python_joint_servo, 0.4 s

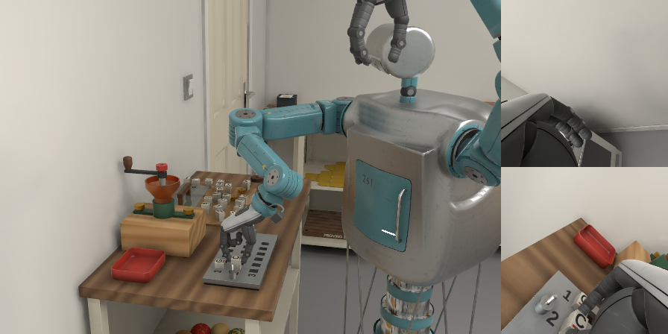R joints 96 16 -103 102 55 -100 127, 504 -79 900, 1 0 -100, 78 -63 1, 9, tips 15 30 124, 15 64 125, 6 44 63. L joints 147 41 -74 69 -90 115 -150, 451 300 1406, 0 0 -100, -100 0 0, 45, tips 15 -17 124, 21 -77 125, 4 -77 125. Torso joints 279. Base. Camera 985 899 1471, -45 -84 -30, -89 47 1
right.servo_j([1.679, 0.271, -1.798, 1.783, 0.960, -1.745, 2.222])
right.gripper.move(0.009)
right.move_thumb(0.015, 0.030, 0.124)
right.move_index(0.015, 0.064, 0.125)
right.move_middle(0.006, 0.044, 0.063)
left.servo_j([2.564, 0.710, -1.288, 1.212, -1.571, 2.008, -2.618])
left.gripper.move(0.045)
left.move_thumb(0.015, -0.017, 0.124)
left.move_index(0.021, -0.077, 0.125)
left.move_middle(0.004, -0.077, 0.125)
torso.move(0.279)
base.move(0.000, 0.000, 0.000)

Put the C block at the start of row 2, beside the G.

right.servo_j([1.669, 0.270, -1.804, 1.777, 0.949, -1.739, 2.225])
right.gripper.move(0.000)
right.move_thumb(0.015, 0.042, 0.121)
right.move_index(0.017, 0.052, 0.122)
right.move_middle(0.006, 0.045, 0.063)
left.move_index(0.021, -0.076, 0.125)
